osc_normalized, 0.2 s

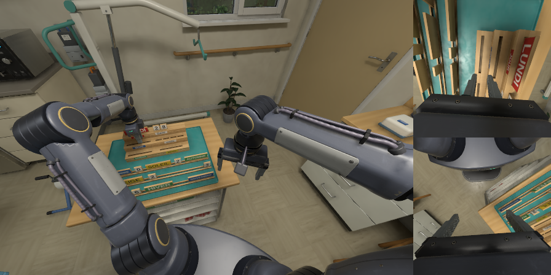R 308 -10 1025, 0 0 -100, 0 100 0, 110. L 447 498 887, 0 0 -100, 86 51 0, 24. Base. Camera 49 23 1433, 66 19 -72, 27 -96 0

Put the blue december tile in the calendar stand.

[0.000, 0.000, 0.000, 0.000, 0.000, 0.000, -1.00, -0.272, 0.110, -0.078, 0.000, 0.000, 0.000, 0.57, 0.000, 0.000, 0.000]
